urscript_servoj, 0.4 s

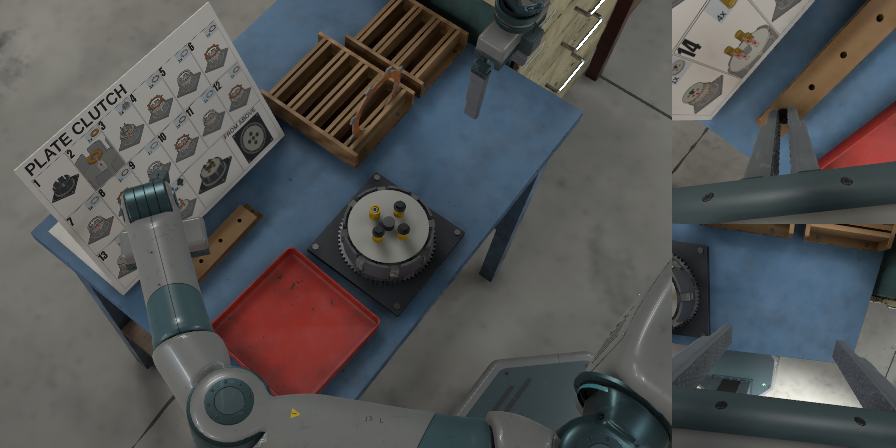R joints 116 49 -102 118 -72 89 -113, 511 -244 979, 0 0 -100, 0 -100 0, 128. L joints 92 36 -100 68 -85 83 -6, 741 313 816, 0 0 -100, -62 -79 0, 11. Torso joints 593. Camera 191 574 2140, 28 -34 -90, -77 -63 0
servoj([2.0266, 0.8559, -1.7856, 2.0631, -1.2504, 1.5513, -1.9692]) # right
rq_move(0) # right
servoj([1.6115, 0.6243, -1.7428, 1.1949, -1.4881, 1.4445, -0.1031]) # left
rq_move(234) # left
set_torso([0.593])

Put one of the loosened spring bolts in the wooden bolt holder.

servoj([1.6105, 0.6239, -1.7431, 1.1954, -1.4881, 1.4444, -0.1024]) # left
rq_move(204) # left
